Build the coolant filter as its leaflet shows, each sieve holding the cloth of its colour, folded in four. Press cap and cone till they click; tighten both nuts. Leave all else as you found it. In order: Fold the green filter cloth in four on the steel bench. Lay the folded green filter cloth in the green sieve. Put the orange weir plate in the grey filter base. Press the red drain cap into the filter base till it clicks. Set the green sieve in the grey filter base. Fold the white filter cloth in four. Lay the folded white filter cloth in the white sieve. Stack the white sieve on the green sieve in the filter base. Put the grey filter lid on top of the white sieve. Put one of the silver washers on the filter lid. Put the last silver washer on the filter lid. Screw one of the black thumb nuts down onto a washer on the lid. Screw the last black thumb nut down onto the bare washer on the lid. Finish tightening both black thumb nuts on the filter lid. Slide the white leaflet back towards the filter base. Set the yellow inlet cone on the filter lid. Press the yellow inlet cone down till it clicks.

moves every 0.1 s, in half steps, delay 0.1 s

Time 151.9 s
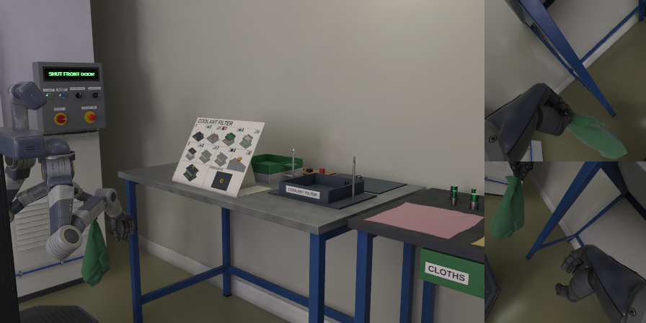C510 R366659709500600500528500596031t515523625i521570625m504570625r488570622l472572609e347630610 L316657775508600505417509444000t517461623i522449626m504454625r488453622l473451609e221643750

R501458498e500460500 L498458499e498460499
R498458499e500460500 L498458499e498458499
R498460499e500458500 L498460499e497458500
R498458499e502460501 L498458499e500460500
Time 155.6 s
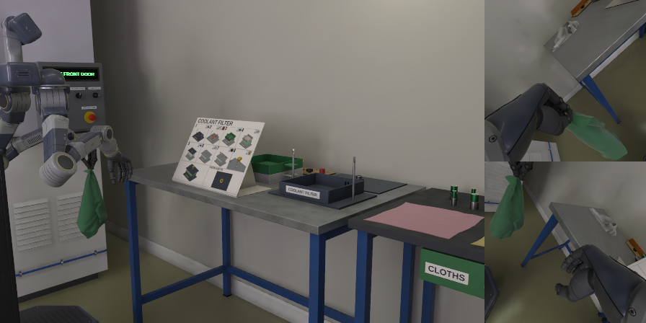C510 R366597709500600500528500596031t515523625i521570625m504569625r488570622l472572609e347567610 L316594775508600505417509444000t517461623i522449626m504454625r488453622l473451609e221581750

R497460500e500460500 L498460499e500460500
R498460499e500460500 L498460499e500460500
R498462499e500460500 L497462500e497458500
R498462499e500460500 L497460500e497458500
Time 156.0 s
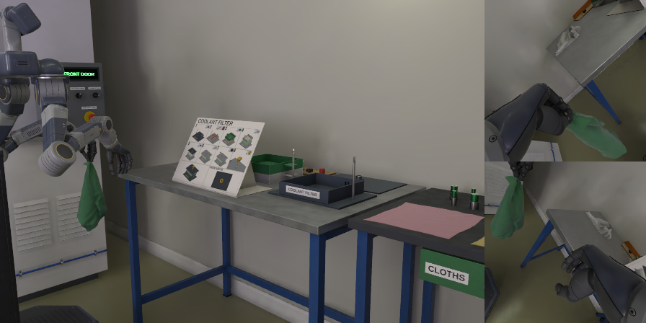C510 R366587709500600500528500596031t515523625i521570625m504569625r488570622l472572609e347556610 L316584775507600505417509444000t517461623i522449626m504454625r488453622l473451609e221570750

R498460499e500460500 L498460499e500458500
R498460499e500460500 L498460499e499458502
R498466499e498460499 L498466499e494456501
R498476499e496464499 L498476499e492460501
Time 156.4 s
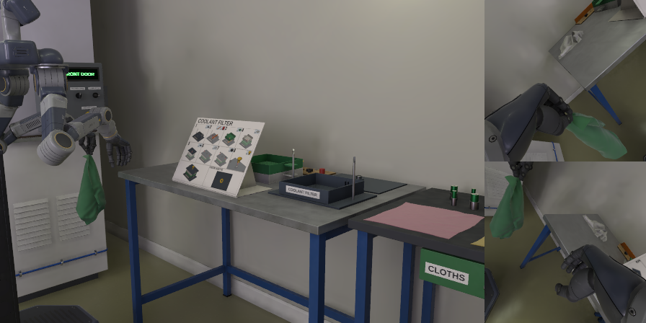C510 R366579709500600500528500596031t515523625i521570625m504570625r488570622l472572609e346549610 L316577775507600505417509444000t517461623i522448626m504454625r488453622l473451609e220563750

R498486499e498480499 L500486500e494476501
Re500494500 L498494499
L498496499
hold
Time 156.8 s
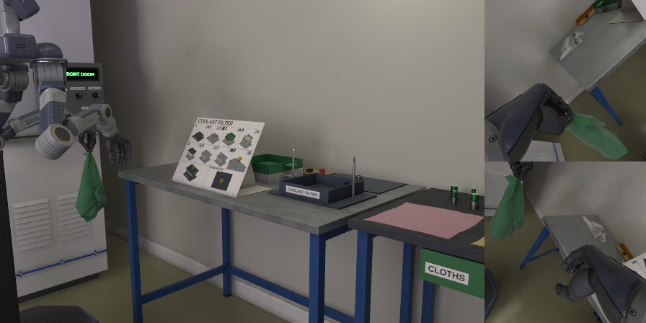C510 R366577709500600500528500596031t515523625i521570625m504570625r488570622l472572609e346544609 L316575775507600505417509444000t517461623i522448626m504454625r488453622l473451609e219557750

hold
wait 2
R506492502 L502478501503502497500e504498511
R514486509500502503500e525498510 L506456505504504493500e508498522
R518484512501504506500e535496511 L508448506505506491500e513498529
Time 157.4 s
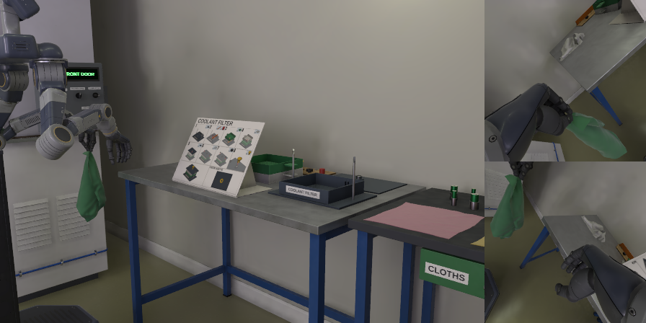C510 R367576709500600500528500596031t515523625i521570625m504569625r488570622l472572609e346545610 L317573776508600505417510445000t517461623i522448626m504454625r488453622l473451609e220557751

R520484511502506504500e532496511 L509448505506506492500e516500528
R520484511502506504500 L509450505506504492500e526506519
R517484511502504504500 L509448505505504491500e535512505
R515484510502504504500 L509448505505506491500
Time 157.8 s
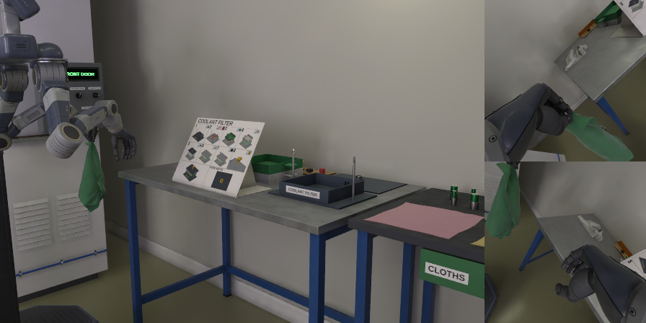C510 R371573712496600501532500595031t515523625i521570625m504570625r488570622l472572609e353544613 L319562777515599509416517448000t517461623i522448626m504454625r488453622l473451609e224558757

R518484510502504504500 L509450505504506493500
R520486511502504504500 L508450506505506494500
R517486511502506504500 L508450506506504492500e536504522
R516486508502504504500 L512454505505504491500e532496534
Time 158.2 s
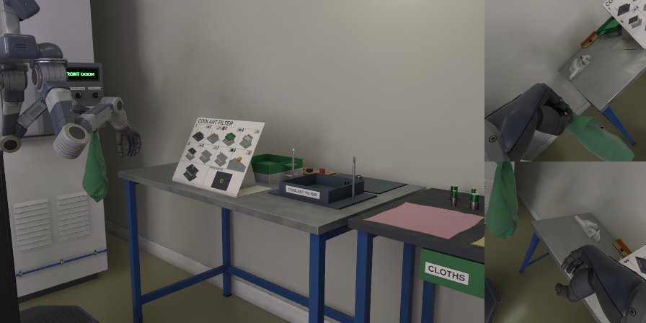C510 R376570715492600503535500594031t515523625i521570625m504570625r488570622l472572609e358545617 L322549779521597512415524454000t518461622i522448626m504454625r488453622l473451609e234560760

R516486508502502504500 L516456503504506493500e525484552
R516486508502504504500e510504516 L520454504504506493500e521476559
R516488508503504505500e503510518 L520454504502506491500e520474558
R516490508503502505500e509506515 L520456504502506491500e519474555
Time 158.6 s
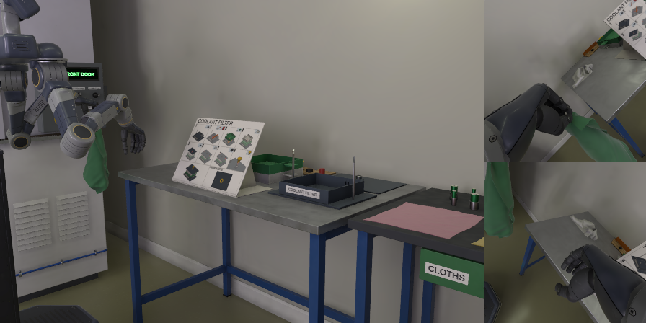C510 R380567717489599504538500593031t515523625i521570625m504570625r488570622l472572609e361546620 L327539780528595513415531458000t518460622i522448626m504454625r488453622l473451609e239556772

R518488507502502504500 L520456504505504491500e520474551
R516486508502502504500 L519456502505504491500
R516488508503504505500 L519456502504506493500
R516488508503504505500 L519456502504506493500t504468480
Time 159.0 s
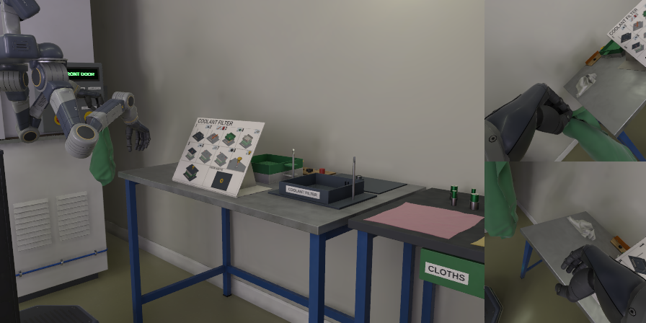C510 R383565719485599506539500592031t515523625i521570625m504570625r488570622l472572609e364545622 L331530781533593514415536461000t517456621i521451625m504455625r488453622l473451609e243551781

R518488507503504505500 L519456502503506490500
R518488507502502504500 L520456501503506490500
R516488508502502504500 L520456504504506493500
R516488508502504504500 L520456504504506493500
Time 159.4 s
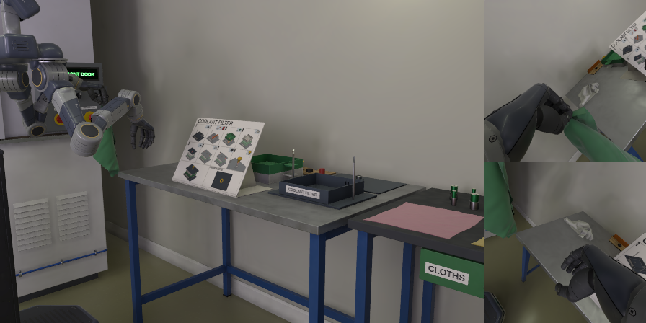C510 R387562721481598508541500591031t515523625i521570625m504570625r488570622l472572609e367544624 L336521782540591515416542466000t517456621i522450626m504455625r488453622l473451609e248545788

R516488508503504505500 L519456502505506491500
R518488507503502505500 L519456502505506491500e517470524
R516488508503502505500 L520458504502504491500e517470524
R514490509502504504500 L527472502501502493500
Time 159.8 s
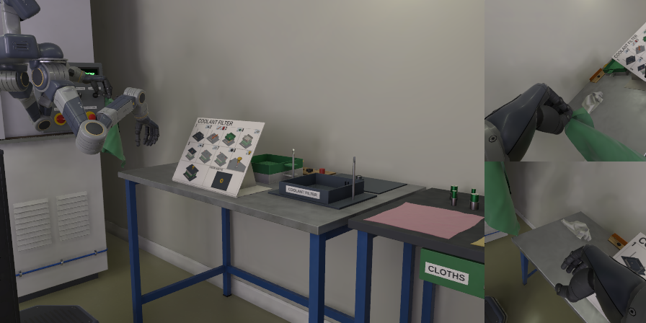C510 R392560723477597511543500590031t515523625i521570625m504570625r488570622l472572609e371542627 L342510783546587516417549472000t517456621i522450626m504455625r488453622l473451609e254537796

R509494508502504504500 L536488501
R509496508503502505500 L540496499503500497500
R509496508505502504500 L540496499
R509496508505504504500 L540494499501500496500
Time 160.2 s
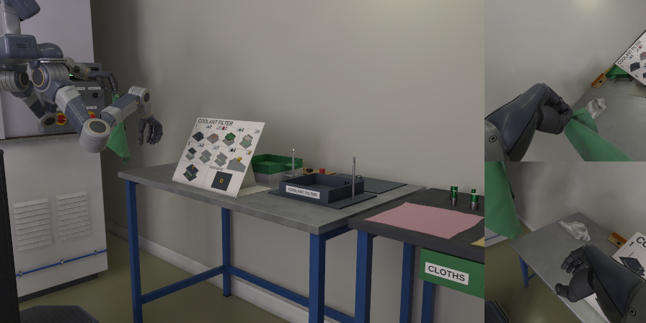C510 R395558726474596513545500589031t515523625i521570625m504570625r488570622l472572609e373542628 L350507783549586516419551473000t517456621i522450626m504455625r488453622l473451609e260534797

R508496509503504505500 L537494499501500496500
R508496509502502504500 L537494499
R509496508502502504500 L538494501503500497500
R509496508503504505500 L540496499501500496500
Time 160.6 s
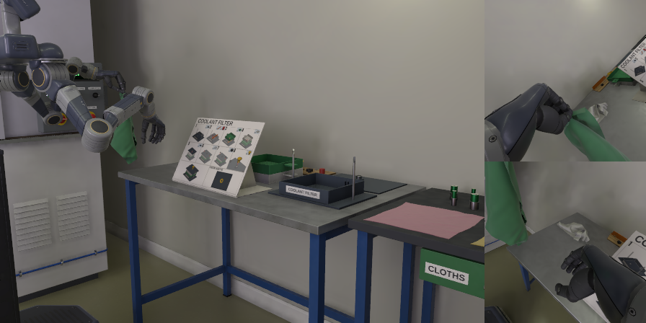C510 R397558727471594516547500588031t515523625i521570625m504570625r488570622l472572609e374542630 L358506783550585517419553473000t517456621i522450626m504455625r488453622l473451609e265533797

R509496508503504505500 L540496499501500496500
R506496508502502504500 L537494499
R506496508502502504500 L537494499501500496500
R508496509503502505500 L538494501
